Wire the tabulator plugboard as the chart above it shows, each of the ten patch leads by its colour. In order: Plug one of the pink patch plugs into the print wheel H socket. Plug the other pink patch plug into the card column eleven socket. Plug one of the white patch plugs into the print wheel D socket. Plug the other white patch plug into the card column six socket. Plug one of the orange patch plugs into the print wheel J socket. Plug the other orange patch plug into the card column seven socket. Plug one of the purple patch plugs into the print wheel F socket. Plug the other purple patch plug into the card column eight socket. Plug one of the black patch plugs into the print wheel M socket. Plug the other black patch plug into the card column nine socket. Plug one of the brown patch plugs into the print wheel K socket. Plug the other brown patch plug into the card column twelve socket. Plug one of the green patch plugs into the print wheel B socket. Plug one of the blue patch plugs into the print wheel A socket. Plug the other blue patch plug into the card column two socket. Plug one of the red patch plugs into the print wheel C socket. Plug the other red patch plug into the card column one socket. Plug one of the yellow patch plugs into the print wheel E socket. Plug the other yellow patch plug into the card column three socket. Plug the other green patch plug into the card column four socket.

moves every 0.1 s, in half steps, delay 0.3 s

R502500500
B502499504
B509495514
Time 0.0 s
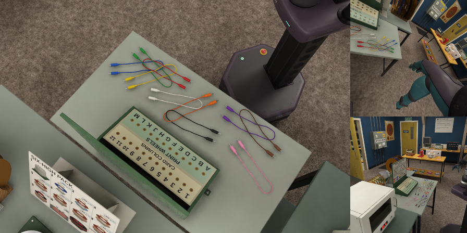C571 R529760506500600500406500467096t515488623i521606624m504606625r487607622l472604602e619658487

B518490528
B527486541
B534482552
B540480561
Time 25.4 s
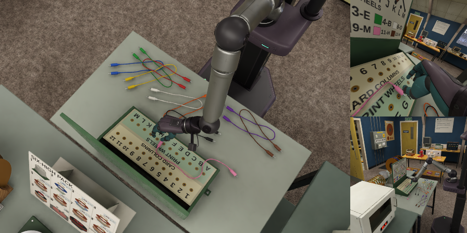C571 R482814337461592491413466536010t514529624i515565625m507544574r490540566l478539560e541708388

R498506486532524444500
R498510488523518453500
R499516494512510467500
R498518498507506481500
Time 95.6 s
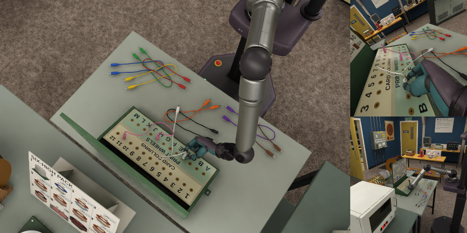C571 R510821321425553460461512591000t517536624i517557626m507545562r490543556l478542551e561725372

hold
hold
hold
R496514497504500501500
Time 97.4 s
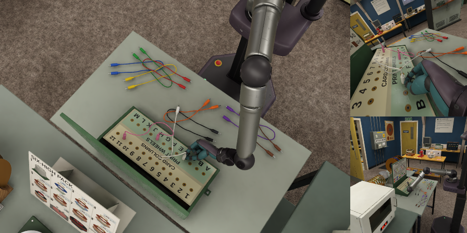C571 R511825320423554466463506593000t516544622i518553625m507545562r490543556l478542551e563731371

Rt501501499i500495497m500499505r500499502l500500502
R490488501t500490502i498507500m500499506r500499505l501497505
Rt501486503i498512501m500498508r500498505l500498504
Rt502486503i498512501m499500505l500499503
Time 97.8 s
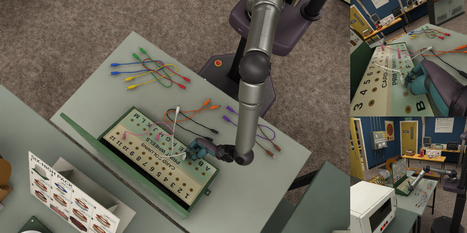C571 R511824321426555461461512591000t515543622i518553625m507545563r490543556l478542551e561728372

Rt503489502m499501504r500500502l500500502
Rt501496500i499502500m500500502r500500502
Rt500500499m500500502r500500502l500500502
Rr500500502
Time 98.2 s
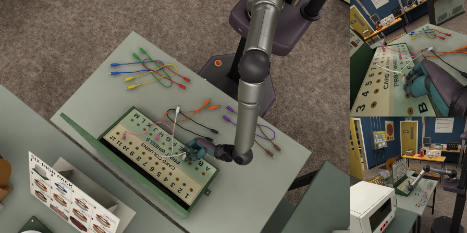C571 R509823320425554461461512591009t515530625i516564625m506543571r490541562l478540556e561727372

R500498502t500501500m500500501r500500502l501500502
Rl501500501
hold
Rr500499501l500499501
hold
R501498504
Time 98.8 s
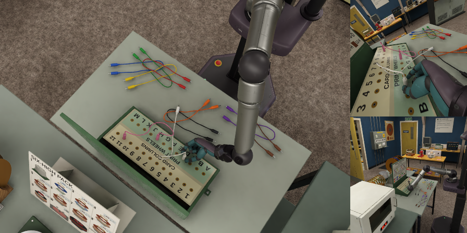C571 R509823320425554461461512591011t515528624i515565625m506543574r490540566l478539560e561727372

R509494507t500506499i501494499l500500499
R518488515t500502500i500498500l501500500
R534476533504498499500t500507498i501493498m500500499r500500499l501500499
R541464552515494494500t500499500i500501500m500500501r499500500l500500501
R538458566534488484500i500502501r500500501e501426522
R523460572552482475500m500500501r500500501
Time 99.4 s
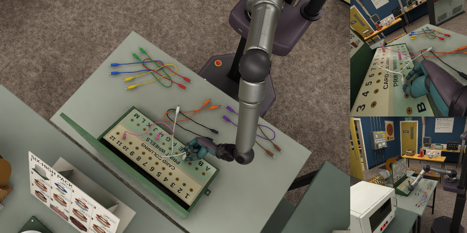C571 R512822322426554461461512591005t515532624i516561625m506543574r490540566l479539559e562724372

R508468572565476466500
R497474568570472461500
R487482567570470457500
R479486564571468455500
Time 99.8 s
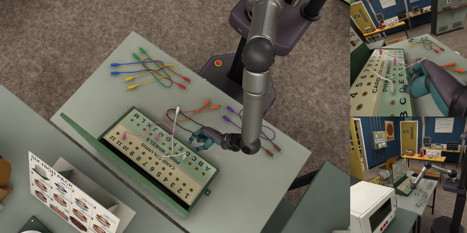C571 R517816333436571470453495588007t515531624i516564626m506543575r490540566l478539560e560712377

R473492565569466453500
R469498564565464450500
R465504566562464448500
R461510567560462447500
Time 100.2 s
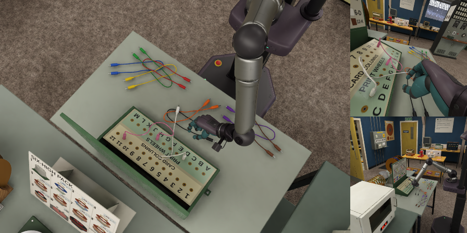C571 R516814344460592494434477572008t515531624i516564626m506543575r490540566l478539560e552705383

R456518569556460447500
R452528572554460445500
R450540574548460446500
R448550572541464451500
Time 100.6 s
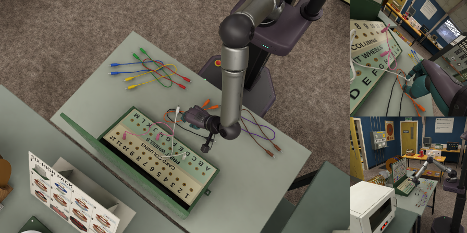C571 R511816356487597521415479548008t515531624i516564626m506543575r490540566l478539560e542703390

R455558563529472464500
R465562550519480476500
R478552531
R489540519
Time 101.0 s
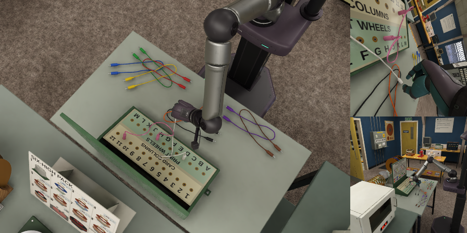C571 R503824368507590544403496526008t515531624i516564626m506543575r490540566l478539560e531707396

R497522510500498498500
R499510504
hold
hold
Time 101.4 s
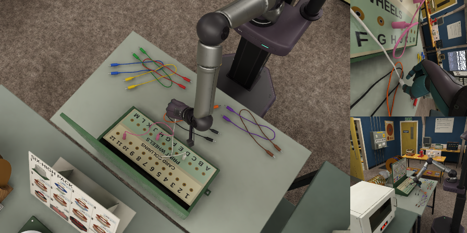C571 R501831372510587548402500521008t515531624i516564626m506543575r490540566l478539560e528712396

hold
R502510502
R501520504
R501524504
R502520502
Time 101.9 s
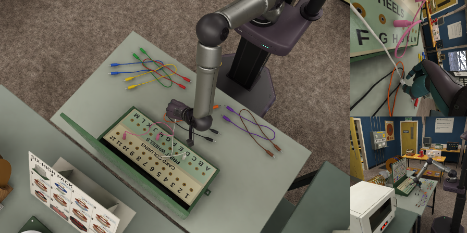C571 R500832372510587548402500521008t515531624i516564626m506543575r490540566l478539560e528713396

hold
R500504502
hold
Rt500504501i500494500
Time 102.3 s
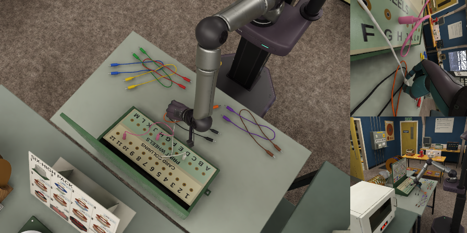C571 R501835372510587548402500521008t515531624i516564626m506543575r490540566l478539560e527716395

hold
Rt500504500i501494500
Rt500504500i501495500
Rt500508497i501492497m500500499r500500499l501500499
Rt501515495i502485494m500500497r500500497l501500497
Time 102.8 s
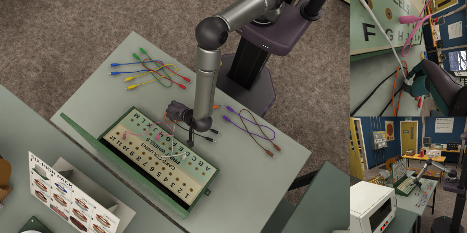C571 R501835372510587548402500521003t515533625i516559626m506543575r490540566l478539560e527716395

Rt502520492i503481491
Rt502519493i503482492m500500497r500500497l501500497
Rt502519493i503482493m500500497r500500497l501501497
Rm500500497r500500497
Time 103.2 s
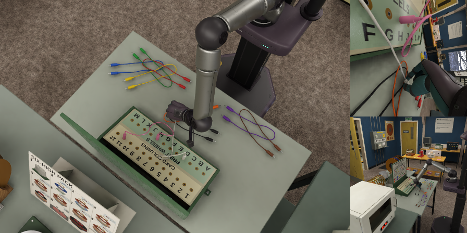C571 R501835372510587548402500521001t515535624i516557626m506544573r490540565l479539558e527716395

Rm500500497r500500497l500500498
Rm500500497r500500497l500500498
hold
R500492502m500500497r500501497l500501498
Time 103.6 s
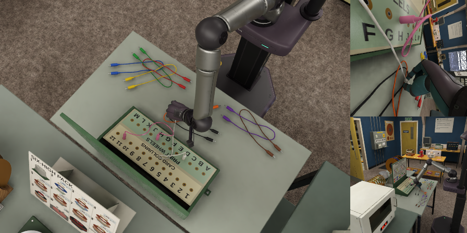C571 R501835372510587548402500521000t515535624i516557626m507544569r490540561l479540555e527716395

R500480502
R500464502m500500497
R502446502r499501499l500501499
R502440502
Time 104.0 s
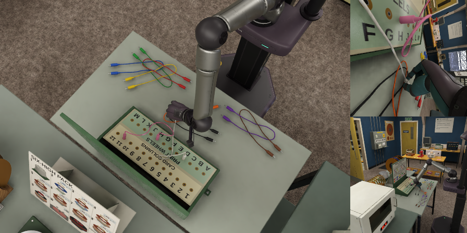C571 R501835372510587548402500521000t515535624i516557626m507544566r490540558l479540553e527715395

R502444502m500501498r500501499l500501499
R500458502
hold
Rr499502499
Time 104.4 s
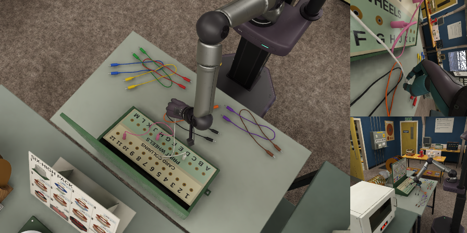C571 R501827372510587548402500521000t515535624i516557626m507544564r490541557l478541551e528708398

hold
hold
R500486502
R502468498
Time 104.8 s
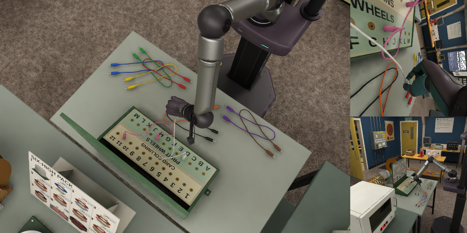C571 R501823372510587548402500521001t515535624i516557626m507545562r490543556l478542551e529706399

R506442489501498506500
R511420475500492516500e541452495
R518414456495480536500
R524422445489468555500
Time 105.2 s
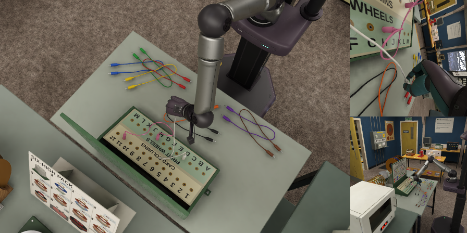C571 R501820372510587548402500520001t515535624i516557626m507545562r489543556l478542551e530704400

R520440440479458568500
R516456440466452570500
R508468443453446562500
R501474446443440551500
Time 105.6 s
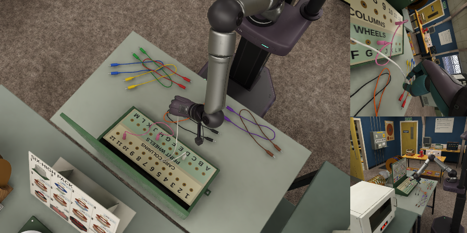C571 R502808365486588545403480509001t515535624i516557626m507545562r489543556l478542551e542696395

R495480449435436536500
R489486450431434521500e494502503
R483492449429432505500e464508515
R475496448430432493500e438514526
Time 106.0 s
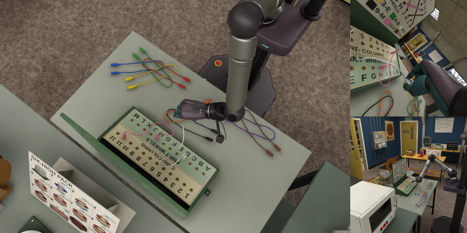C571 R501802354446583511416447491001t515535624i516557626m507545562r489543556l478542551e551693391

R469498445434432479500
R463500443440430468500
R456502440449430457500
R448504436458432450500t503518493
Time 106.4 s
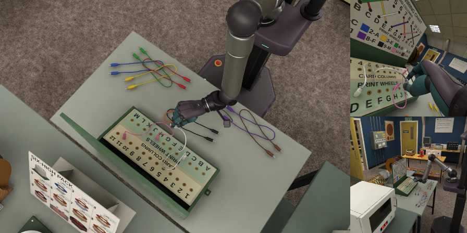C571 R498800342448575459423438483001t515535624i516557626m507545562r489543556l478542551e543695395

R440508433469436445500
R437514431479442447500
R434522437488456458500
R439528443496470471500
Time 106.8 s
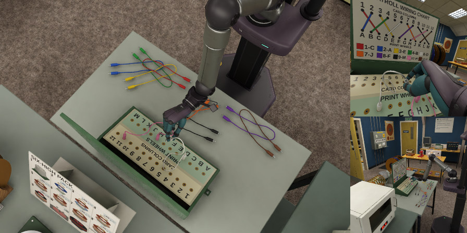C571 R493800330489566425419450469001t515536624i516558626m507545562r489543556l478542551e527700405

R455528460
R469524474499494494500
R483516488
R493506495
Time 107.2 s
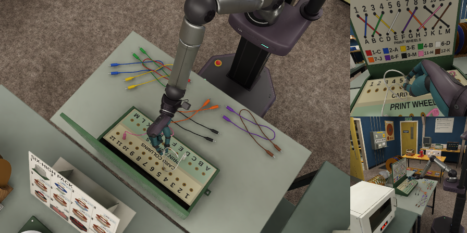C571 R485804319523559423419467451001t515536624i516558626m507545562r489543556l478542551e516710411

hold
hold
hold
R500500498
